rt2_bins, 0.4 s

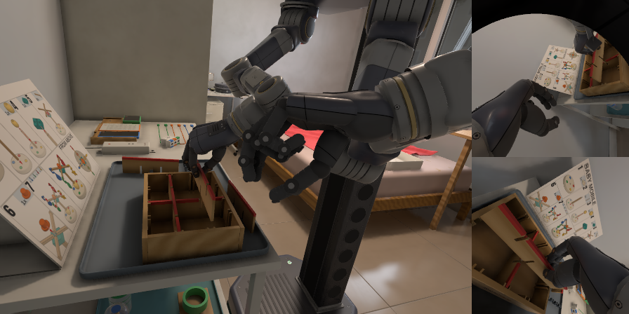R 446 137 900, 8 -44 -90, 100 2 8, 0, tips 15 39 124, 24 53 126, 7 54 125, -9 40 59, -20 37 55. L 422 440 1021, 50 -6 -87, -55 75 -36, 20, tips 15 -29 124, 24 -64 125, 7 -65 125, -10 -40 66, -21 -39 60. Base. Camera 545 689 1150, -30 -89 -35, -96 28 10

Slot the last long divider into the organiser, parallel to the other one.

0 129 128 120 128 128 128 253 128 128 128 128 128 128 128 128 128 128 128 128 128 128 128 128 128 128 128 128 128 201 128 128 128 128 128 128 128 128 128 128 128 128 128 128 128 128 128 128
